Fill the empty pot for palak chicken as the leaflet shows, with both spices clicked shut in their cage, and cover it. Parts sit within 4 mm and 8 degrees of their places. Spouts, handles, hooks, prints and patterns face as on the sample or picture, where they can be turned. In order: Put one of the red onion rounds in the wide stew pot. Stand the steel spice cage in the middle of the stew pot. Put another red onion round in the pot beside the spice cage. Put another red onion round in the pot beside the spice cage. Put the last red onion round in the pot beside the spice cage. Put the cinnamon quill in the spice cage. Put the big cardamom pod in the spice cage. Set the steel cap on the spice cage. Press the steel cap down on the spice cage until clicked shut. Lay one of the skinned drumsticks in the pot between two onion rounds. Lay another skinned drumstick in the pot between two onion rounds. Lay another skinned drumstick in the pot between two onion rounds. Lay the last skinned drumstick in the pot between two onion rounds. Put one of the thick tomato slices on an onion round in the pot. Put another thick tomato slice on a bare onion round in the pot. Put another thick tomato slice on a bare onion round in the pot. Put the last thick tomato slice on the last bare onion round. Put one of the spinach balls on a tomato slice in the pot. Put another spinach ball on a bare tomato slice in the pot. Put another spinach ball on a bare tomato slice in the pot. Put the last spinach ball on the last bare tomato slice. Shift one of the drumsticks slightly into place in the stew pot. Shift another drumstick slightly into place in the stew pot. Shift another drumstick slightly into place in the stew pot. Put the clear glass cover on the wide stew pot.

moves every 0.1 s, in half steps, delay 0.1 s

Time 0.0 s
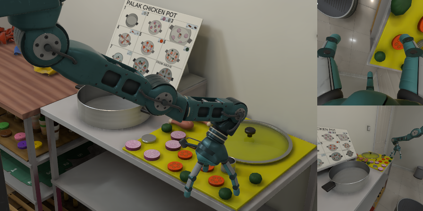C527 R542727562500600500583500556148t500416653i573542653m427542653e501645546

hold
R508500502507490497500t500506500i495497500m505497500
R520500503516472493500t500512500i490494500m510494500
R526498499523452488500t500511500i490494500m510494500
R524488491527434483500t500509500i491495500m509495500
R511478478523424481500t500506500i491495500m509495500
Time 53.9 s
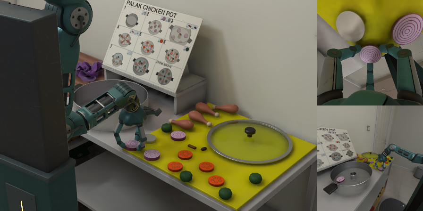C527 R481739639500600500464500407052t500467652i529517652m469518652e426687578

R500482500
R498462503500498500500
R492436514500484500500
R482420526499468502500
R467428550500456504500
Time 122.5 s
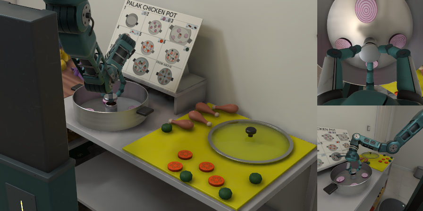C527 R456726708499600500590501456048t500467651i527516651m472516651e453675637

R500522500500500500500i471482484m531480482
R499516502i471482484m531480482
R499514502i471482484m531480482
R500514500i471482484m531480482
R501516498i471482484m531480483
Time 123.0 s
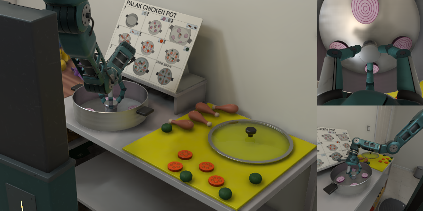C527 R456732708500600500590500456048t500467651i527516651m472516651e453675637

R501522498i471482484m530480483
R501528498i471482484m530480483
R501530498i471482485m531480483
R501528498i472482485m531480483
R499526497i472483485m531479483
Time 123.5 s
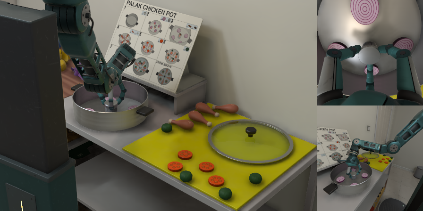C527 R456733708500600501590501456048t500467651i526515650m471516651e453675637

Rt500523491i478486488m525483487
Rt500520493i480487491m521484490
Ri481487491m521484490
Ri481487490m520484490
Ri481487490m520484490
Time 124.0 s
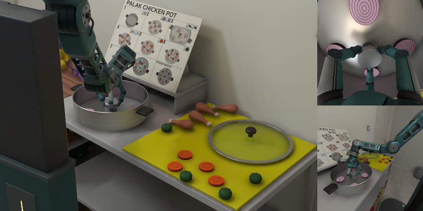C527 R456735708500600501590501456041t500469651i523513650m475514650e453675637

Rt500519493i482487491m519484491
Rt500518493i483487491m518485491
R499506497i483488492m518485492
R499500497t500519493i483487492m518485492
R499496497i483487492m517484492
R500492500i483487491m517484491
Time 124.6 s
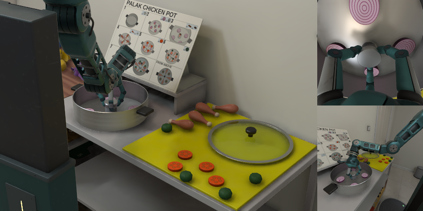C527 R456735708500600500590500456041t500469651i523513651m475514650e453675637

R500488500t500517494i484488492m517484492
R500488500i485488492m516485492
Rt500516494i486488493m515485492
R500498500i487489493m515485492
Ri487489493m514485492
Ri488489494m514485493
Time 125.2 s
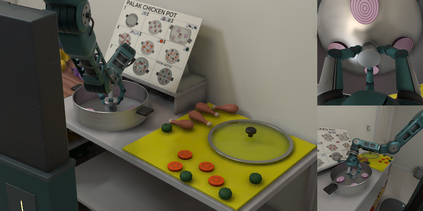C527 R456733708500600500590500456042t500469651i523513651m475514651e453675637

Ri488489494m513485493
Ri488489494m513485493
Ri489489494m513485493
Ri489489494m513485493
Ri489489494m513485493
R498506499i489489494m513485493
R497514498t500512496i492492496m511490495
Rt500504499i497497499m503496499
Rt500499500i501500500m499500500
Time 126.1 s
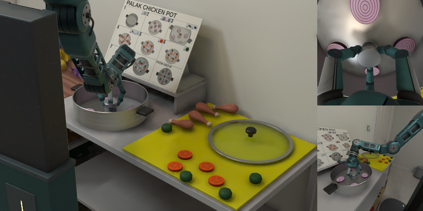C527 R455735708500600500590500456042t500469651i524514651m475514651e453675637

Rt500499500
Rt500498500i501501500m499501500
Rt500498500i502501500m498501500
Rt500495500i506504500m495503500
Rt500495501i507504501m494503501
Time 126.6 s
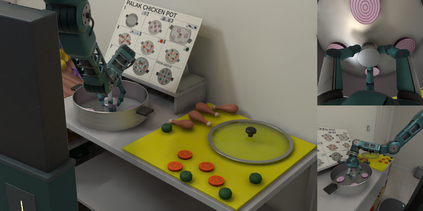C527 R455735708500600500590500456048t500465652i526515651m472516651e453675637

Rt500496501i506504501m495503501
Rt500499501
Ri502501500
hold
Ri501501500
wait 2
R498496499
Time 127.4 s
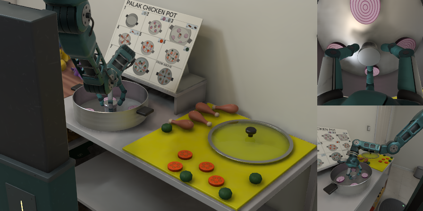C527 R455735708500600500590500456061t500461653i534519652m467519652e453675637

R498490499
R498486499
R498488499
R498492499
hold
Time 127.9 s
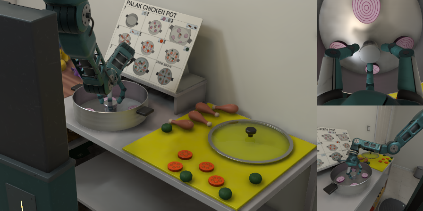C527 R455732708500600500590500456061t500461653i534520652m467519652e453675636

hold
Rt500503499i498499500m502499500
Rt500506499i496498500m504498500
Rt500505500
Rt500504500i496498500m504498500
Rt500504500i496498500m504498500
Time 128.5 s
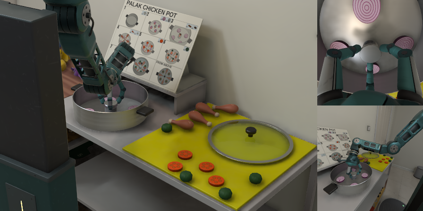C527 R455732708500600500590500456053t500466652i531518652m470518652e453675636

Rt500503499i497498499m503498499
Rt500509497i489494496m511494496
Rt500514495i481489493m519489492
Rt500516494i480488491m521488491
Ri480489492
Rt500515495
hold
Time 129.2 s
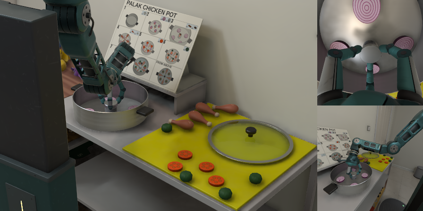C527 R455732708500600500590500456049t500468652i529517652m472516652e453675636

hold
R500496500
R500494500
R500492500
R500492500
R500494500
hold
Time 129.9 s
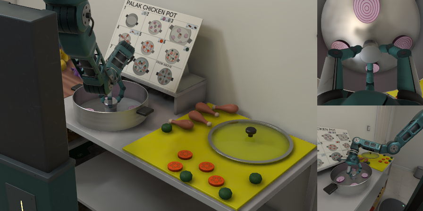C527 R455730708500600500590500456049t500469652i529517652m472516652e453675636

hold
hold
hold
R500492500t500520492i473485487m527485487
R500486500t500522491i472484486m528484486
R500484500i471484486m529484486
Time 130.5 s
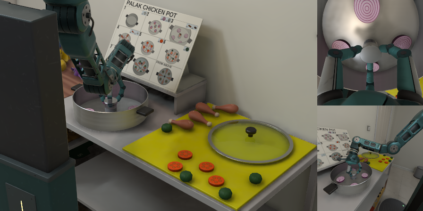C527 R455729708500600500590500456048t500469651i529517652m472516652e453675636

R500488500m528484486
R500498500
R500510500
R500516500
R500516500i472484486m528485486
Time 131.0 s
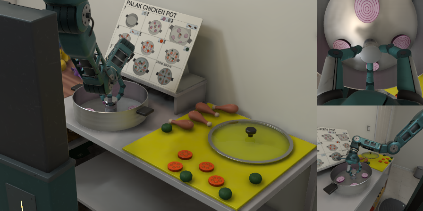C527 R455729708500600500590500456048t500469651i529517652m472516652e453675637

R500512500
R500510500
R500508500
R500506500t500516494i479488491m521488491
Rt500505499i492496498m508496498
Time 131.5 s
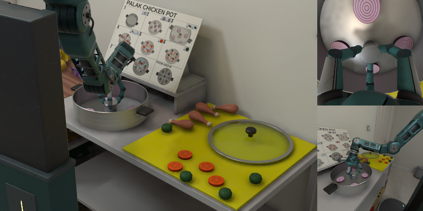C527 R455732708500600500590500456048t500469651i529517652m472516652e453675636

Rt500499500i501500500m499500500
Rt500499500
Rt500499500i501501500m499501500
Rt500499500i501501500m499501500
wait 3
Rt500498500
R500496500m499501500
R500490500t500498500
R500484500t500502500i498499500m502499500
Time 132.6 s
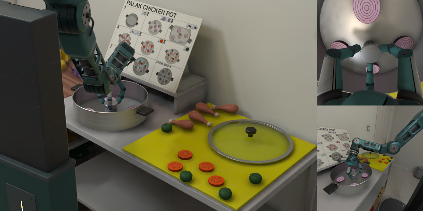C527 R455732708500600500590500456055t500465652i532518652m469518652e453675636

R500482500t500508500i493496500m507496500
R500486500t500511500i490494500m510494500
Rt500511500i490494500m510494500
R500498500t500503499i496498499m504498499
Rt500511496i485492494m515491494
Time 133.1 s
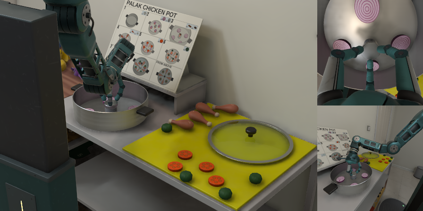C527 R455728708500600500590500456036t500474652i523513652m477513652e453675637

Rt500502500i498499500m502499500
Rt500506498i492495497m509495497
Rt500496503i504502503m495503503
Rt500502500i496498499m504498499
Rt500508497i490494495m511494495
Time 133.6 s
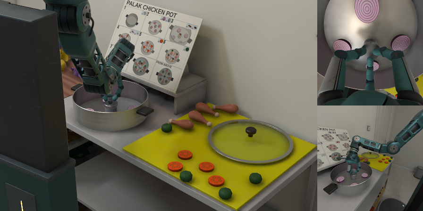C527 R455728708500600500590500456021t500479651i516509651m484509651e453675637

Rt500498501i504502502m497502502
Rt500495502m493504503
hold
R500504500
R500510500
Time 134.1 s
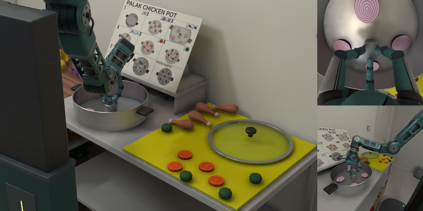C527 R455728708500600500590500456027t500478652i519511652m482510652e453675637

R500512500
R500516500
R500520500
R500524500m499501501
R500528500
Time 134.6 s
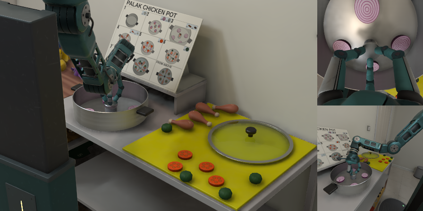C527 R455729708500600501590501456027t500478652i519511652m481511652e453675637

R500530500
hold
Rt500503499i496498499m504498499
R500530500t500506498i492495497m507496497
Rm508495497
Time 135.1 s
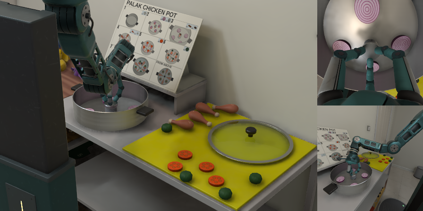C527 R455729708500600501590501456027t500478652i519511651m482511651e453675637

Rt500507498i492495497m508495497
hold
Rt500501501i499499500m501500500
Rt500497503i502501502m497502502
R504514493t500495503i504503503m495503503
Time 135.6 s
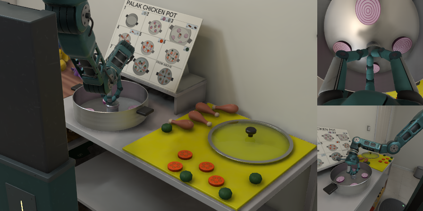C527 R454730709499600502590502456008t500486648i510506648m490506648e453675637

R502504492i505503503m494503503
R500496496t500494503i506503503m494503503
R499488497i506503503
R500488500t500495502i506503502m495503502
R500492500t500489501i510506501m490506501
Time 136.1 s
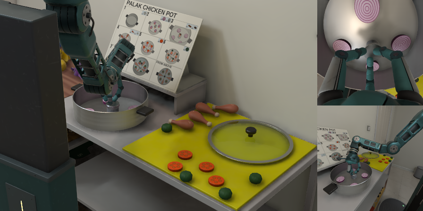C527 R455728708500600500590500456021t500481651i516509652m484509651e453675636

Rt500483501i516509501m484509501
Rt500484500i515509500m485509500
Rt500490500m490506500
Ri505503500m495503500
hold
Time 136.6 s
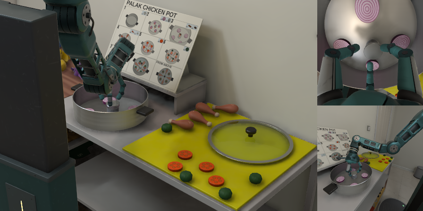C527 R455727708500600500590500456060t500462652i533519652m467519652e453675637

hold
R501500498
hold
R503500499
hold
hold
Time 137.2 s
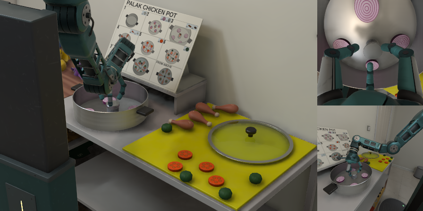C527 R455727708500600500590500456062t500461652i534520652m466520652e453675637

hold
hold
R500502500
R500504500
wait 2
R501500498
R507508497
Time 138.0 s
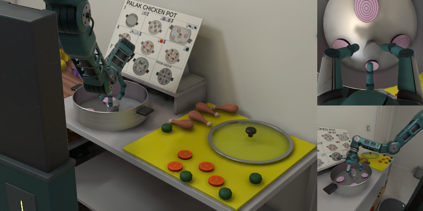C527 R455728708500600500590500456062t500461652i534520652m466520652e453675637

R513518498
R510520499
R504514500
R500508500
hold
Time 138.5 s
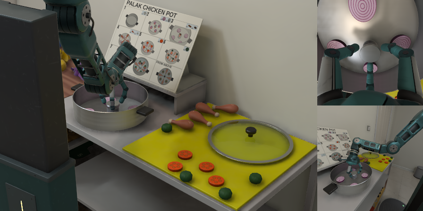C527 R457732707500600500590500456062t500461652i534520652m466520652e454675636

hold
Rt500503500i498499500m502499500
Rt500505500i496497500m504498500
hold
Rt500505500i496497500m504498500
Rt500505500i496497500m504498500
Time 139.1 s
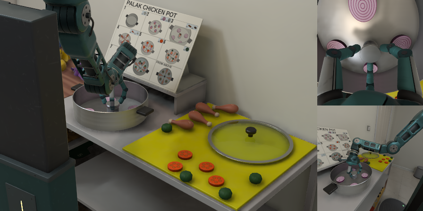C527 R457732707500600500590500456054t500465652i531518652m469518652e454675636

Rt500501500i499499500m501500500
Rt500506498i491495497m508495497
Rt500512496i483490493m516491494
Rt500516494i478488491m521488492
hold
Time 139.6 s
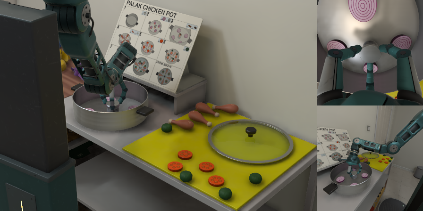C527 R457732707500600500590500456050t500468652i529517652m471517652e454675636

hold
Rm520489492
hold
hold
hold
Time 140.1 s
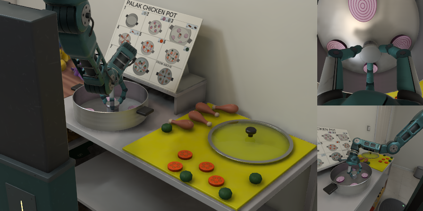C527 R457732707500600500590500456049t500469652i528516652m471517652e454675636

hold
R500496500
R500492500
R500492500
R500492500
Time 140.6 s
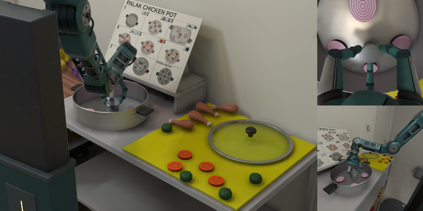C527 R457731707500600500590500456049t500469652i528516652m471517652e454675636

hold
hold
R500498500
hold
hold
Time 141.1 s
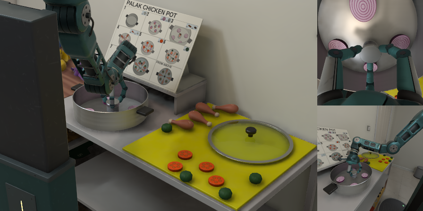C527 R457730707500600500590500456049t500469652i528516652m471517652e454675636

hold
hold
hold
hold
R493502503
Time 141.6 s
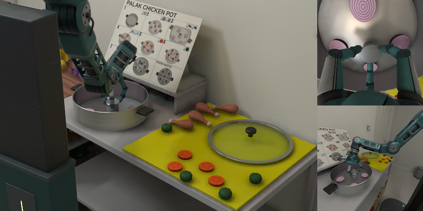C527 R457730707500600500590500456049t500469652i528516652m471517652e454675636

R487504506
R491506504
R497506501
R498506499
R500504500t500511496i484492494m516492494
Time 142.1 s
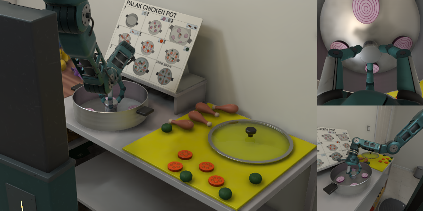C527 R455731708500600500590500456049t500469652i528516652m471517652e453675637

Rt500504499i494497499m505497499
Rt500499500i501500500m499500500
Rt500499500
Rt500498500i501501500m499501500
Rt500498500i502501500m498501500
Rt500496500i503502500m497502500
hold
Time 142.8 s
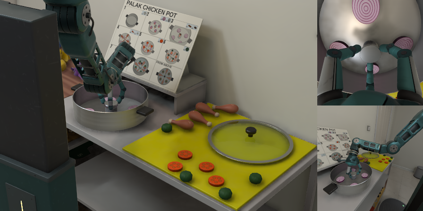C527 R455732708500600500590500456054t500466652i531518653m469518652e453675637

Rt500497500
Rt500498500
hold
hold
R500484500i501500500
R502468497500502500500
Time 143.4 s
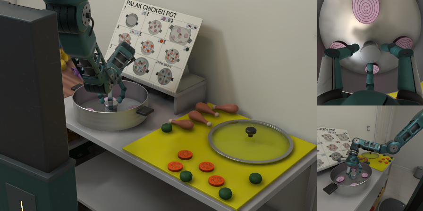C527 R455732708500600500590500456061t500461652i533519653m466520652e453675637

R514450488500512500500
R532440475499524502500t500498500i502501500m498501500
R555450459498536503500
R573470446497546505500t500498500
R580488438497550505500
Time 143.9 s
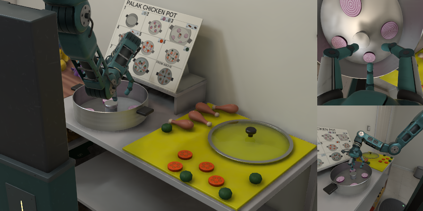C527 R464718701498600500578501438065t500459652i535520653m465520652e455677632

R582498438498550503500
R583500440498552503500
R584500443496554502500
R587502450495556504500
R591504455495558504500
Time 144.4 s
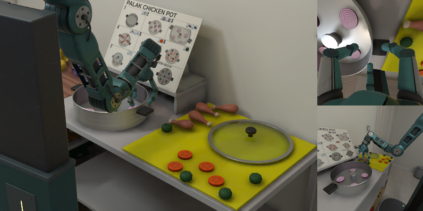C527 R487718685494600500538502408066t500459652i535520653m464521652e460682619

R596506462493558503500
R598506470492558505500
R598506482492556505500
R600508493493552503500
R602510506495542501500
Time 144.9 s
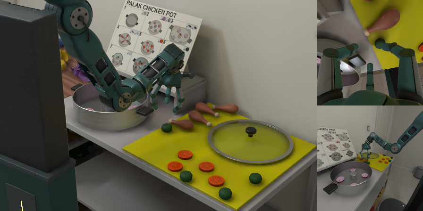C527 R511719677488599499489498401066t500459652i535520653m464521652e469680617

R600510516495532501500
R594510527495532501500
R587510534495534501500
R565508532496528500500
R540506527498520499500
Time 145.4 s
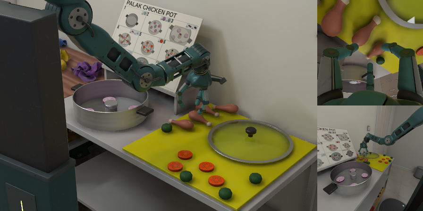C527 R539722683484599498452491413066t500459652i535520653m464521652e486666627

R517504515
R504500505
hold
hold
hold
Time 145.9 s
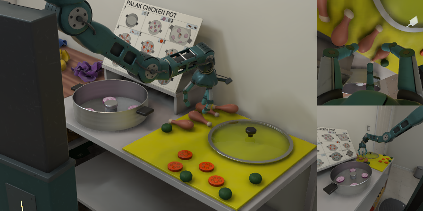C527 R543723685484599499447491416066t500459652i535520653m464521652e491660630

R500522500
R500544500498498499500
R502552501
R502550501
R500538500
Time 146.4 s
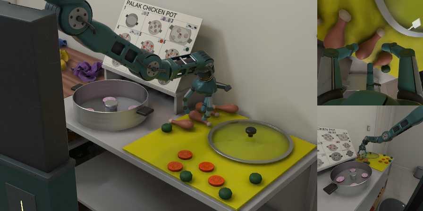C527 R543732685484599498448490415066t500459652i535520653m464521652e492659632

R500524500
R500510500
hold
R500502500
Rt500502500i497499500m502499500
